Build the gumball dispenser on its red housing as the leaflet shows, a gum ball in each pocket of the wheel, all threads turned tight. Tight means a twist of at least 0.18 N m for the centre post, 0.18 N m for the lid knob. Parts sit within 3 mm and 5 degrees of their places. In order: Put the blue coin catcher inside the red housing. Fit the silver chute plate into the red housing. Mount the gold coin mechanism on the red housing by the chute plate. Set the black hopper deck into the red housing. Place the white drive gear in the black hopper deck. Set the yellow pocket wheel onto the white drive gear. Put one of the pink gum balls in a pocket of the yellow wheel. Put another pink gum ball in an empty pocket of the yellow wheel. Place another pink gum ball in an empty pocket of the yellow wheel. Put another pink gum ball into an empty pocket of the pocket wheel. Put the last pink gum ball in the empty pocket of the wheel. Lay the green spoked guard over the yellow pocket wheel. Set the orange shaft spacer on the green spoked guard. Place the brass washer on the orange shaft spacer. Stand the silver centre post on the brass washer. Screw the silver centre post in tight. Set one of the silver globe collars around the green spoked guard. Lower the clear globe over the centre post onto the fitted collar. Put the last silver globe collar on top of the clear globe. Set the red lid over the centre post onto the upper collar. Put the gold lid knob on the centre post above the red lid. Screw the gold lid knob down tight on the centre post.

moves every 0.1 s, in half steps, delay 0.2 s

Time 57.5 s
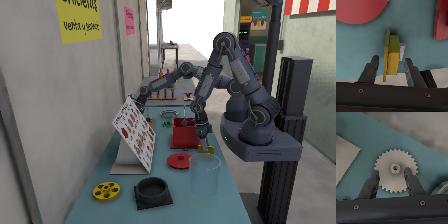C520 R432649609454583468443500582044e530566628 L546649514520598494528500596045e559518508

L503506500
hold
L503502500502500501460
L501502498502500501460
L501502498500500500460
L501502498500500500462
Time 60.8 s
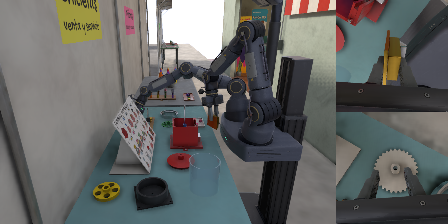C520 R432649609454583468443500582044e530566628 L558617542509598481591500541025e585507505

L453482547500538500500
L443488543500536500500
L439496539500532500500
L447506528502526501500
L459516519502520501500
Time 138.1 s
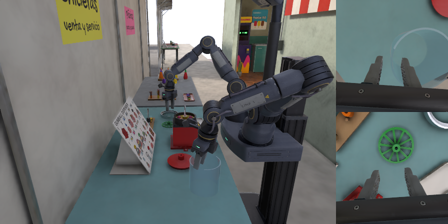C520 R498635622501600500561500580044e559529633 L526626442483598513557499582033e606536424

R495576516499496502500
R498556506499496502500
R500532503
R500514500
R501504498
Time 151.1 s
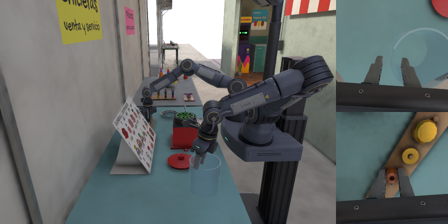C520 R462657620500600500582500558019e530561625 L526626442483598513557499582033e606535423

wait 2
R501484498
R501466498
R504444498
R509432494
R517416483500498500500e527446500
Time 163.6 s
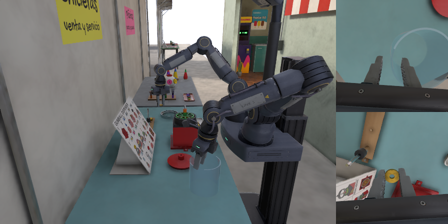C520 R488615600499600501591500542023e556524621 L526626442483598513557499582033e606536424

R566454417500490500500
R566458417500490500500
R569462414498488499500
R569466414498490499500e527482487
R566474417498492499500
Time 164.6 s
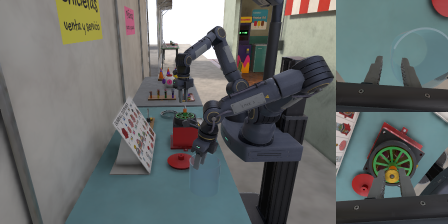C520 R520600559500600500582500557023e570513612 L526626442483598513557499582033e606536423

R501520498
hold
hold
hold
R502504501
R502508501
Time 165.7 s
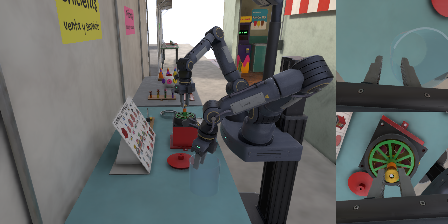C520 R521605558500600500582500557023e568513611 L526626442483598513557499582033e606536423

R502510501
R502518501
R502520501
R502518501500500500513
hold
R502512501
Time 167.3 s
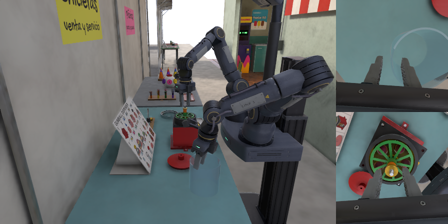C520 R521601558500600500581500558036e570513611 L526626442483598513557499582033e606536423

R467478528500472500500
R458482533500466500500
R455488537500462500500
R457492535500460500503
R458496533502460501500e478516516
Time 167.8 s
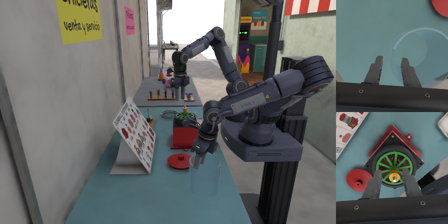C520 R512595565500600500563500577036e569514614 L526626442483598513557499582033e606536423

R459498532502462501504
R459500532500460500500
R462502531500460500500
R462502531500460500500
R463504530500462500504
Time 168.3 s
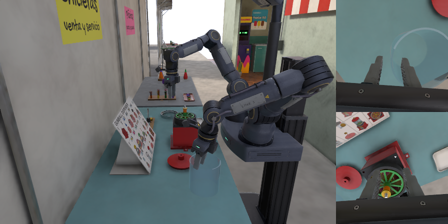C520 R501594573500600500531500595040e563518617 L526626442483598513557499582033e606536423

R463506530500462500500
R466506529500460500500
R466506529502460501500
R464506528500460503500
R465508527499462502500
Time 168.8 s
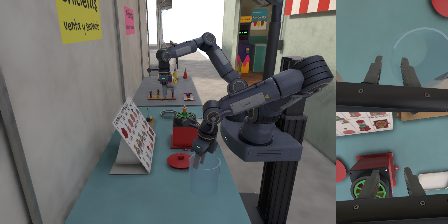C520 R491595581501600500496500600044e557523620 L526626442483598513557499582033e606536423

R464510528500460500503
R464512528500460500500
R465512527500462500500
R466514529500462500500
R466518529502462501500
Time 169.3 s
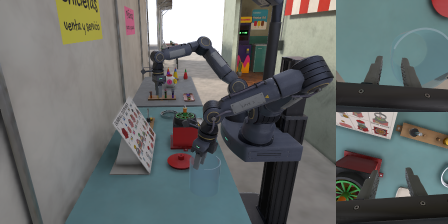C520 R481597588500600500461500592047e551529622 L526626442483598513557499582033e606536423

R464520528502460501500
R464522528500460500500
R463526530500460500500
R466532529499460502500e474538511
R468540526499460502500e474540511
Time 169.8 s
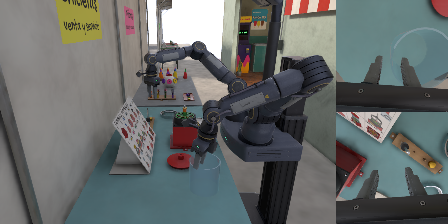C520 R471603596501600500431500572047e544536623 L526626442483598513557499582033e606536423

R472544524500462500500e474538508
R477548518502466501500
R486550512502472501500
R495542506500482500500
R499532502499490502500
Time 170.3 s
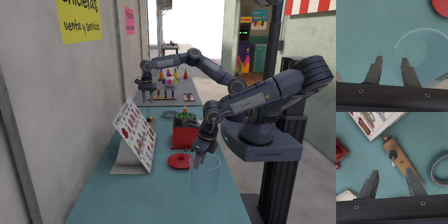C520 R464614601500600500411500546047e538546625 L526626442483598513557499582033e606535423

R502520501
hold
hold
hold
R501520498
R501542498
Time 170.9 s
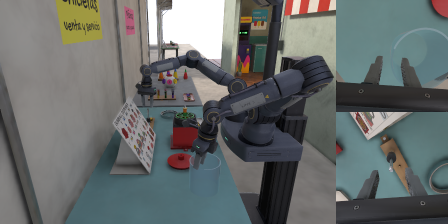C520 R464618602500600500409500542047e537548626 L526626442483598513557499582033e606536423

R501560498
R501564498
R501568498
R503564500
R503554500
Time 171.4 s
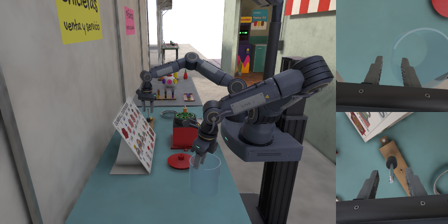C520 R464631601500600500409500542047e534553627 L526626442483598513557499582033e606535423

R502542501e490522503
R502522501e495514504
R502508501e497504500
hold
R500500500500500500460
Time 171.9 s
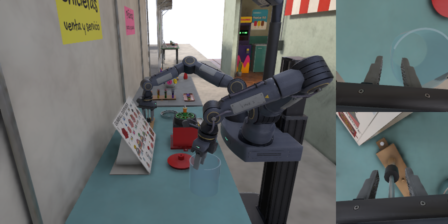C520 R464641601500600500409500542047e533557627 L526626442483598513557499582033e606536423

R502500501500500500460
R503500500500500500460
hold
hold
R502502501500500500467
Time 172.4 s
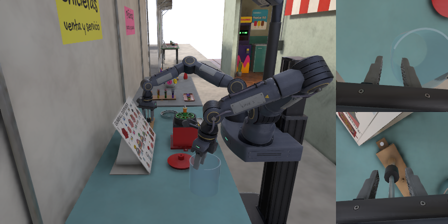C520 R464641601500600500409500542040e533557627 L526626442483598513557499582033e606536423

hold
hold
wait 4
R502486501
R502468501
R502450497502494501500
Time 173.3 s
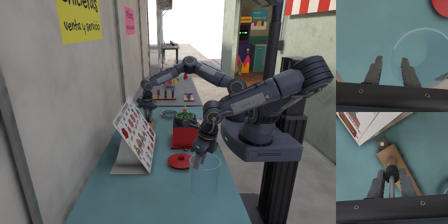C520 R464640601500600500409500542025e533557627 L526626442483598513557499582033e606536423

R506438495500488500500
R521422485500478500500e522462504
R532410477500470500500
R547410467500464500500
R554416460498462499500
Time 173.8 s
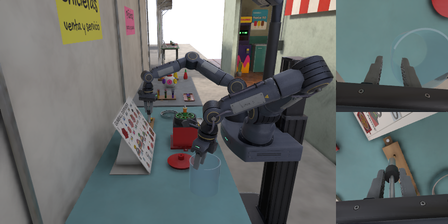C520 R467623598500600500404500529025e538547627 L526626442483598513557499582033e606536423

R558426458498462499500
R559432457500460500500
R559440457501460498500
R559444457500462497500
R563446455498462499500e532472501
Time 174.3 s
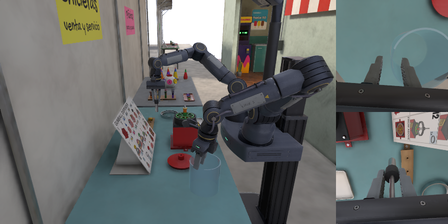C520 R482603587500600500400500493025e548534627 L526626442483598513557499582033e606536423

R565448453500460500500
R567452453500460500500
R567454450498462499500
R571456448498462499500
R576458444500462500500
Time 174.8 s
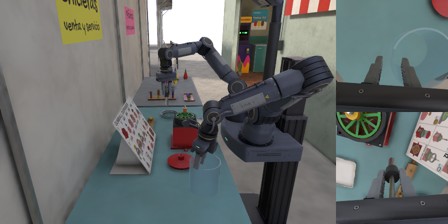C520 R499589575500600500409500458025e557527627 L526626442483598513557499582033e606536424

R580462442500462500500
R577472443501466498500
R563490455500476497500
R547506467498484499500e501496498
R526520482498490499500
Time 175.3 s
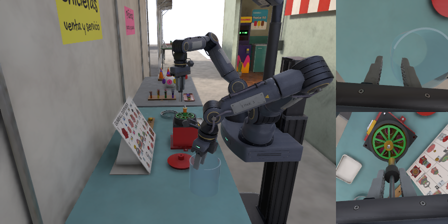C520 R518581560501600501426501433025e563521623 L526626442483598513557499582033e606536424

R509526494
R503520500
hold
hold
hold
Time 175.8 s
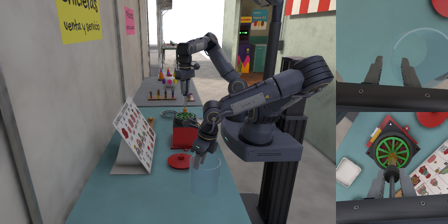C520 R521585558501600500429501429025e562522624 L526626442483598513557499582033e606536423

R499504502
R499508502
R499510502
R502510501
hold
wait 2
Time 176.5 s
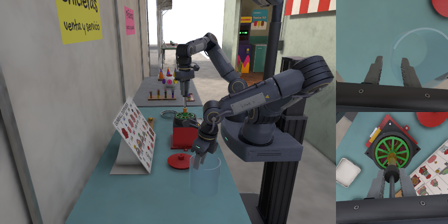C520 R521587558501600500429501429025e561522624 L526626442483598513557499582033e606536423

R500504500
R500508500
R502510501
R502510501499508502500
R502506501502544501500
R499502502502584501500
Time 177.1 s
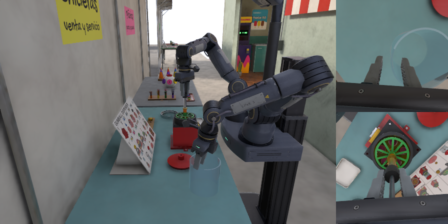C520 R521588558501600500429501430025e561522624 L526626442483598513557499582033e606536423

R499502502502604501500
R499502502502610501500
R499502502502612501500e516486485
R499502502502612501500
R499502502503610500500
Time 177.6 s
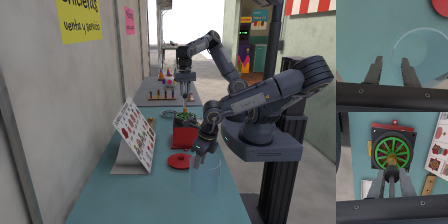C520 R521589558501600500400501501025e566517620 L526626442483598513557499582033e606536423

R499502502503608500500
R499502502502608501500
R499502502502612501500
R499502502502610501500
R499502502502606501500
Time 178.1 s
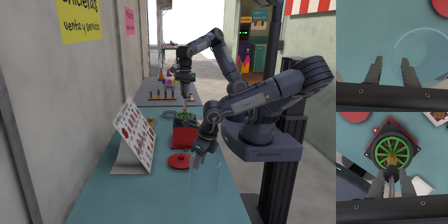C520 R521589558501600500446501584025e570514616 L526626442483598513557499582033e606536424

R499502502502580501500
R499502502502554501500
R499502502502540501500e498500499
R499502502502538501500
R499502502502538501500
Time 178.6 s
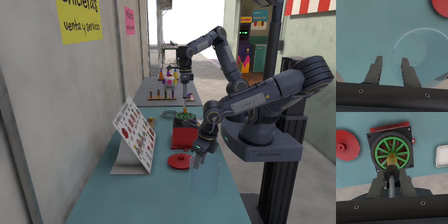C520 R521589558501600500515500599025e572513614 L526626442483598513557499582033e606536424

R499502502502542501500
R499502502503566500500
R499502502503592500500
R499500502503606500500
R499500502502610501500
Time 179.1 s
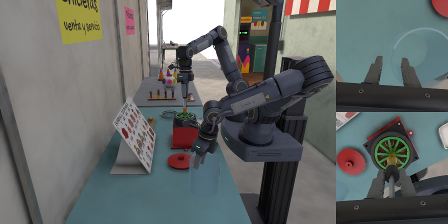C520 R521589558501600500559500581025e573512612 L526626442483598513557499582033e606536423

R499500502502610501500
R499500502503610500500
R499500502503610500500
R499500502500602500512
R499500502500568500500
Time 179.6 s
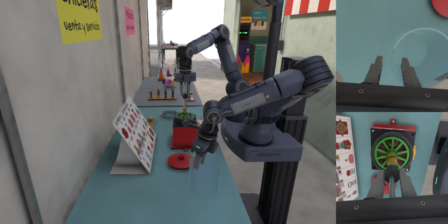C520 R521589558501600500600499496025e576510609 L526626442483598513557499582033e606536423

hold
hold
hold
hold
R502502501500486500500
